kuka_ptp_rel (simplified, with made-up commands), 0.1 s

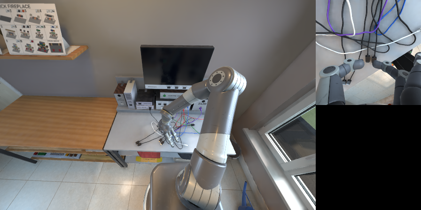R joints 28 47 42 127 -67 36 -171, 449 84 81, -6 5 -100, -76 -65 2, 20, tips 0 -23 158, 30 124 157, 0 21 160, -30 125 157. Torso joints 812. Base. Camera 19 153 920, 68 -3 -74, -4 -100 0

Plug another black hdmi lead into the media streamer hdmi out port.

PTP_REL {A1 -3.20, A2 0.19, A3 -2.91, A4 0.50, A5 -3.13, A6 -2.23, A7 5.23}
GRIP(10.5)
SET_thumb({thumb_x 0.0, thumb_y 4.5, thumb_z -2.3})
SET_index({index_x 0.0, index_y -4.0, index_z 3.6})
SET_middle({middle_x 0.0, middle_y -6.0, middle_z -3.0})
SET_ring({ring_x 0.0, ring_y -4.5, ring_z 3.6})
